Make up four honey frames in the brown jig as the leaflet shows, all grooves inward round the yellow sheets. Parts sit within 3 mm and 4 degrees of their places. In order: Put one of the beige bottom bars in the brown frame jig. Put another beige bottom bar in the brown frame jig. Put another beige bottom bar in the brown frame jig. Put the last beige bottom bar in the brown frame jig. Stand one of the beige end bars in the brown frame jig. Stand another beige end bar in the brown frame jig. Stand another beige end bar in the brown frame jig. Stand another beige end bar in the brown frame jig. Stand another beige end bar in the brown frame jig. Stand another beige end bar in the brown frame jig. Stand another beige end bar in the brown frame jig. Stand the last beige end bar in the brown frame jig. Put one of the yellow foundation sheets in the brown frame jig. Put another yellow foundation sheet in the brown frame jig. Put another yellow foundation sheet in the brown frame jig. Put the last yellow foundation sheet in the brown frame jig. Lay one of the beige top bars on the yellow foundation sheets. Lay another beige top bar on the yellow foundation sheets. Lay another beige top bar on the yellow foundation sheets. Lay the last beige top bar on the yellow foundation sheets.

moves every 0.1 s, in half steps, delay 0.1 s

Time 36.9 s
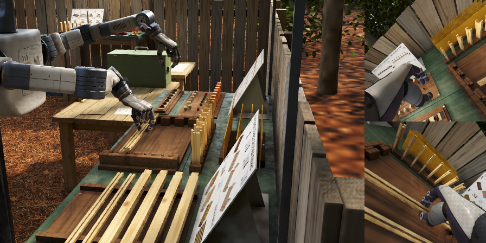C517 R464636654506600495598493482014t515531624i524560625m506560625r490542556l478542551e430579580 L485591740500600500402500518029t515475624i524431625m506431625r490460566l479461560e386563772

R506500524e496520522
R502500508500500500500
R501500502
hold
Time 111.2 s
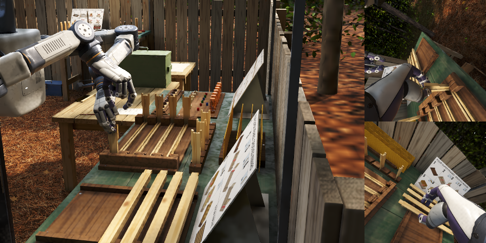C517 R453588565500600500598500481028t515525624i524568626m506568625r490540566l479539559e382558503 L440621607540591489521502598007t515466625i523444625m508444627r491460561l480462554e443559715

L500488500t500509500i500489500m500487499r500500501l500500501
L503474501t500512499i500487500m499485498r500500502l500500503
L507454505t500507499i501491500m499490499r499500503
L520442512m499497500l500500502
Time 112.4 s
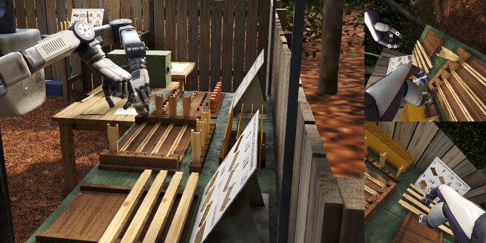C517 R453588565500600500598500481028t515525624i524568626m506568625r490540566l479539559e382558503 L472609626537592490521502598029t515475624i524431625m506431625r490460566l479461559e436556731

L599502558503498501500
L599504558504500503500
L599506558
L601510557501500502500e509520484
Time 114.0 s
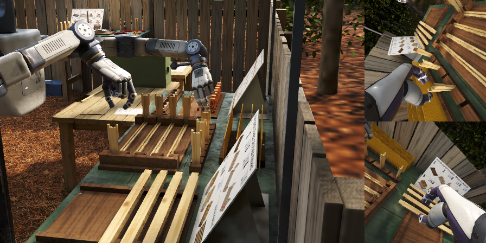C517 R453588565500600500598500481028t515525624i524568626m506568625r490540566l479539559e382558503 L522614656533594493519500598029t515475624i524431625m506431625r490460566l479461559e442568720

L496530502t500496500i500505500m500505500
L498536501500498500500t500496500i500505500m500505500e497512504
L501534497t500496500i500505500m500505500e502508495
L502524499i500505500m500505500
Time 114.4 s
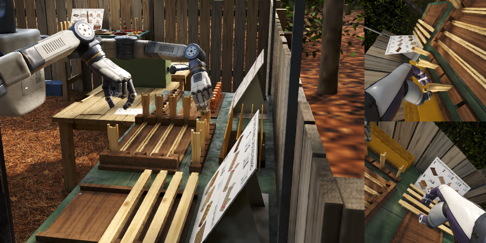C517 R453588565500600500598500481028t515525624i524568626m506568625r490540566l479539559e382558502 L521621656534594494518500598015t516469624i524439625m506439625r490460566l479461559e442570720

L500514500t499496500i500505500m500505500
Lt499496500i500505500m500505500
Lt500496500i500505500m500505500
Lt501500500i500506500m500505500
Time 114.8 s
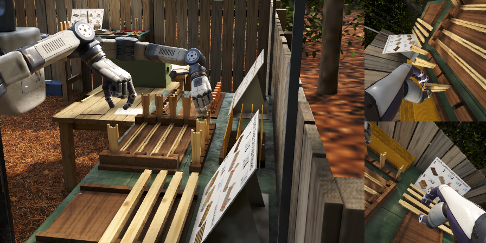C517 R453588565500600500598500481028t515525624i524568626m506568625r490540566l479539559e382557502 L521623656534594494518500598008t515466624i524444626m506443626r490460566l479461559e442571720

Lt501495499i499502499m500502499
Lt501486496i498505498m499505497r500500498l500500498
Lt502477491i498507496m499507495r500500497l501500497
Lt502478491i498509496m499508495
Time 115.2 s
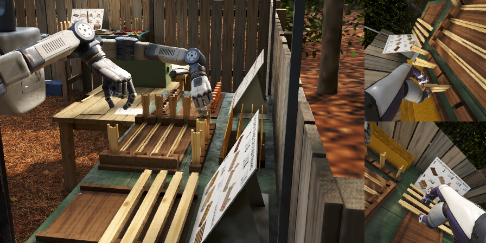C517 R453588565500600500598500481028t515525624i524568626m506568625r490540566l479539559e382557502 L521623656534594494518500598005t515465624i524445626m506445625r490460564l479461558e442571720

Lt502478491i498512495m500510495r500500497l501499497
Lt502479492l501501498
Ll501501498
hold
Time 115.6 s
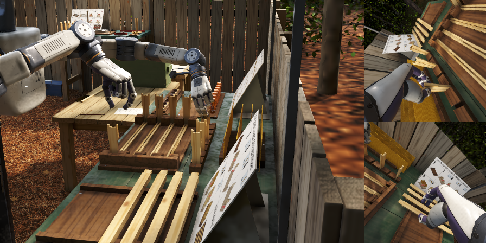C517 R453588565500600500598500481028t515525624i524568626m506568625r490540566l479539559e382557502 L521623656534594494518500598004t515464624i525445625m507445625r490460562l479461555e442571720

Lm498511495
hold
hold
hold
hold
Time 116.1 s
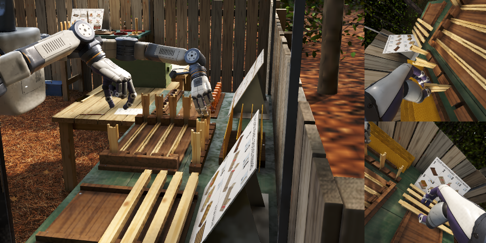C517 R453588565500600500598500481028t515525624i524568626m506568625r490540566l479539559e382557502 L521623656534594494518500598004t515464624i525445625m506445625r490460561l480462554e442571720

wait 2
L500488500
L500474500
L498452501
L491438500
L461440503
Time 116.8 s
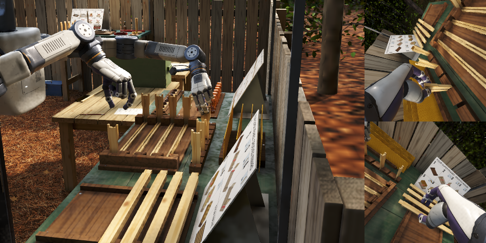C517 R453588565500600500598500481028t515525624i524568626m506568625r490540566l479539559e382557502 L521616656534594494518500598004t515464624i525445625m506445625r490460561l480462554e441567721

L427452503e467466570
L407472489e466470568
L405486463
L410500439499502498500
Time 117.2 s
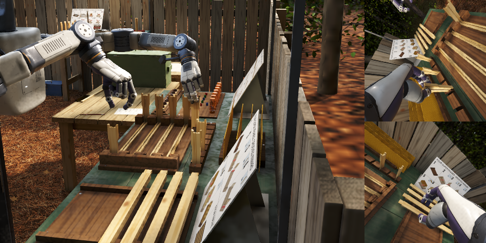C517 R452588565500600500598500481028t515525624i524568626m506568625r490540566l479539559e381557502 L504608653534594494518500598004t515464624i525446625m506445625r490460561l480462554e435561734

L418502428
L421504425e501486497
L420504423499502498500e505476488
L420502423
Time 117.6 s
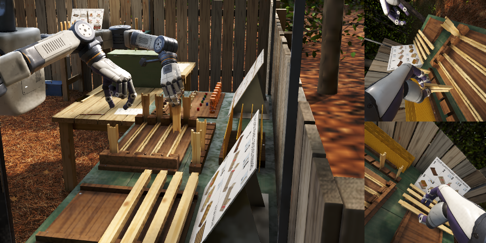C517 R453588565500600500598500481028t515525624i524568626m506568625r490540566l479539559e382557502 L490608640535593494518500598004t515464624i525446625m506445625r490460561l480462554e435558734

L420504423
L421504422497502499500
L424506423
L422504424e519474451
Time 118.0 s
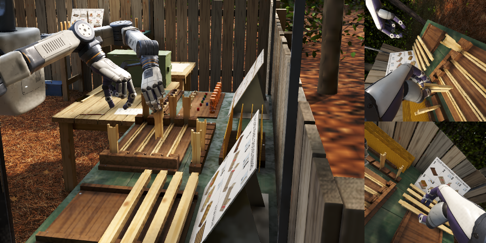C517 R453588565500600500598500481028t515525624i524568626m506568625r490540566l479539559e382557502 L474609624537593492520500598004t515464624i525446625m506445625r490460561l480462554e438555727

L422502424499502498500e520472444
L432502432e517478448
L444504444499500498500e514490451
L461504462e510494467
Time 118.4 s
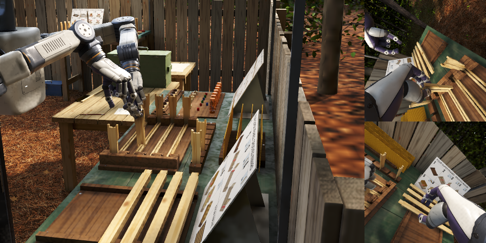C517 R453588565500600500598500481028t515525624i524568626m506568625r490540566l479539559e382557502 L459610609538592492520500598004t515464624i525446625m506445625r490460561l480462554e442550716

L476502477497500499500e505494479
L488500491e501496490
Le501502497
hold
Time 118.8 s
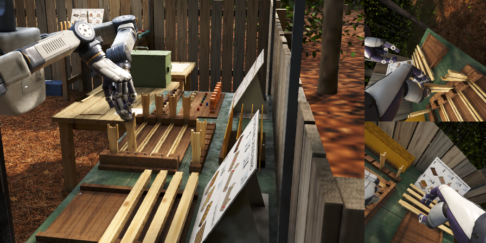C517 R453588565500600500598500481028t515525624i524568626m506568625r490540566l479539559e382557502 L454610605538592491520501598004t515464624i525446625m506445625r490460561l480462554e443549713

L500500500
hold
L502500499501500502500
L501502497500498504500
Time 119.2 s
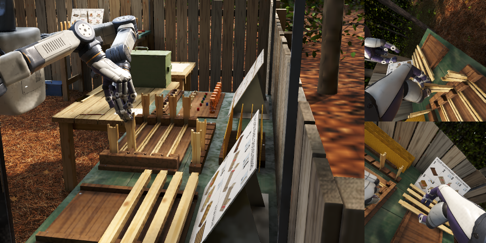C517 R453588565500600500598500481028t515525624i524568626m506568625r490540566l479539559e382557502 L455610605537592491520501598004t515464624i525446625m506445625r490460561l480462554e443550713

L501506497498498505500
L499514498
L500518500499500503500
L500522500
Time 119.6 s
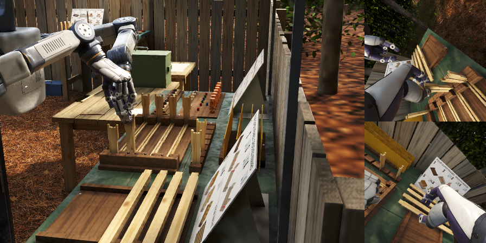C517 R453588565500600500598500481028t515525624i524568626m506568625r490540566l479539559e382557502 L454612605535593491519503598004t515464624i525446625m506445625r490460561l480462554e443551713

L500526500
L500534500
L500536500
L500532500
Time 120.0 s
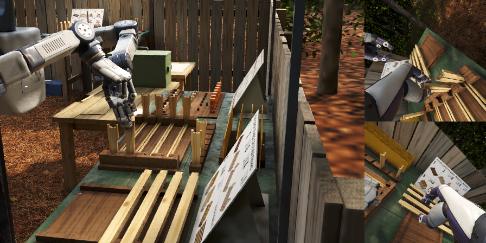C517 R453588565500600500598500481028t515525624i524568626m506568625r490540566l479539559e382557502 L454619605535593491520503598004t515464624i525446625m506445625r490460561l480462554e444555712

L500520500
hold
hold
L500500500
hold
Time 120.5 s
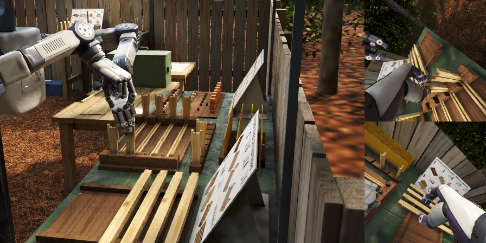C517 R453588565500600500598500481028t515525624i524568626m506568625r490540566l479539559e382557502 L454621605535593491519503598005t515465624i525445625m506445625r490460561l479462555e444557712

Lt502484494i498508497m499508496l500501500
Lt501494499i499503499m500503499l500501500
L500502500t500501500i500499500m500499500l500499500
Lt500503500i500497500m500497500l500499500
L501498502t500504500i500495500m500495500
L501488502t500512500i501485500m500485500r500500502l500500502
L502476499t500509500i499488500m500488500l500500503
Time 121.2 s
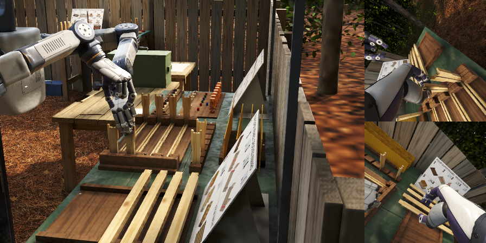C517 R453588565500600500598500481028t515525624i524568626m506568625r490540566l479539559e382557502 L454621605535593491519503598016t515470625i525439625m506439626r490460562l479461555e444557713

L504458500t500505500m500492500r500500502
L514446504r500500502l500499503e493462504
L545450516i499500500r500500502l501500502e492470514
L576468527r500500502
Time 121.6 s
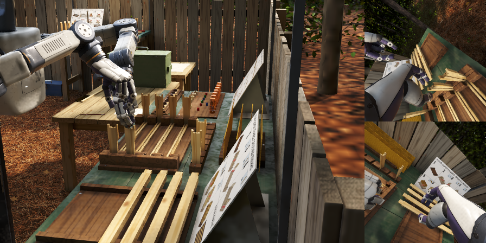C517 R453588565500600500598500481028t515525624i524568626m506568625r490540566l479539559e382557502 L458611606535593491520503598030t515476625i524431625m506431626r490460564l479461559e443551714

L596486534501498502500l500500501
L603496535503498501500
L603498535
L601500536
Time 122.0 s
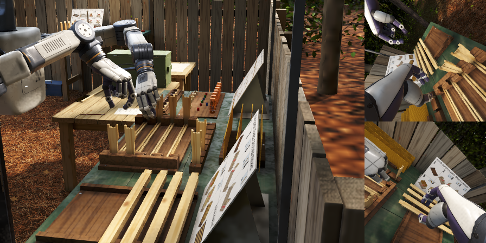C517 R453588565500600500598500481028t515525624i524568626m506568625r490540566l479539559e382557502 L481609614535593492519502598030t515475625i524431625m506431626r490460566l478461560e443555717

L601504536503500501500
L603508535e507522480
L602512533
L600514532
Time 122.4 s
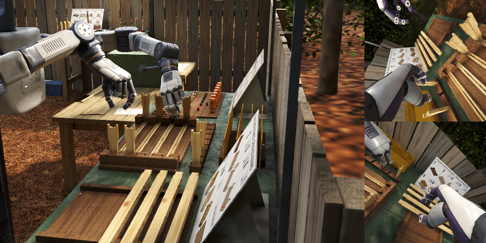C517 R453588565500600500598500481028t515525624i524568626m506568625r490540566l479539559e382557502 L499611620534594493519501598030t515475625i524431625m506431626r490460566l478461560e444561714

L587516530500498500500
L571514525
L548510517
L531508511502500499500
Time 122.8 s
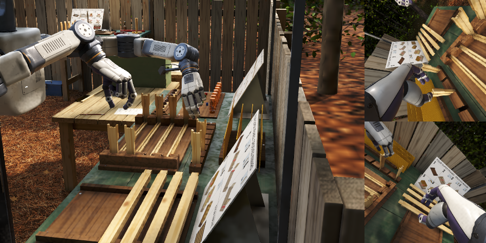C517 R453588565500600500598500481028t515525624i524568626m506568625r490540566l479539559e382557502 L514613626533594493518501598030t515475625i524431625m506431626r490460566l478461560e446566707

L515504506
hold
L500500500
hold
hold
